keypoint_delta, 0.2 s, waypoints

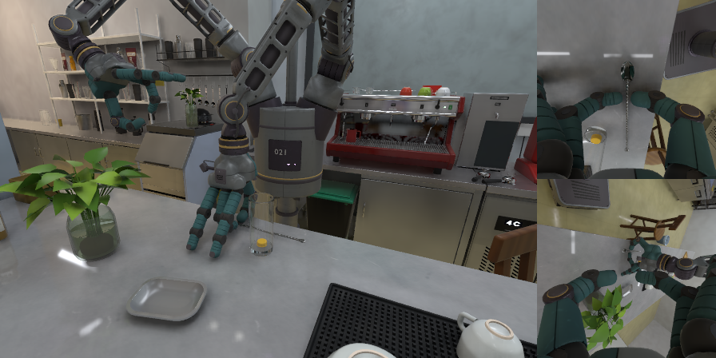R -387 101 874, 68 72 -13, 71 -69 -13, 36, tips 0 -34 208, 37 164 207, 0 30 210, -37 164 207. L -93 406 726, 1 100 0, 43 -1 90, 15, tips 0 23 207, 37 -164 207, 0 -20 209, -37 -164 207. Camera 1362, 0 33 94, 100 -1 0

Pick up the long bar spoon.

R500500500497503500503497499t500501500i500501500m500501500r500501500 L500502500498500494504500506t500496501i500500501m500503501r500500501
